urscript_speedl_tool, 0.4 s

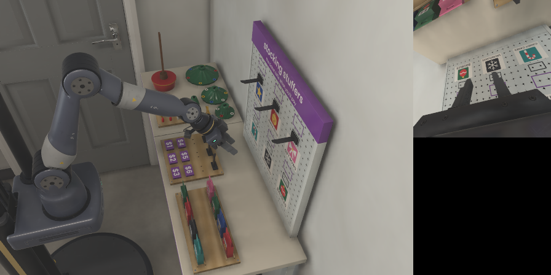R 83 939 896, 66 75 2, -12 7 99, 44. Base. Camera 1177, 0 71 71, 100 0 0

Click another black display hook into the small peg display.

speedl(in_tool([0.133, 0.162, 0.080, -0.05, 0.68, -0.16]), a=5)
rq_move(153)
set_base([0.000, 0.000, 0.000])
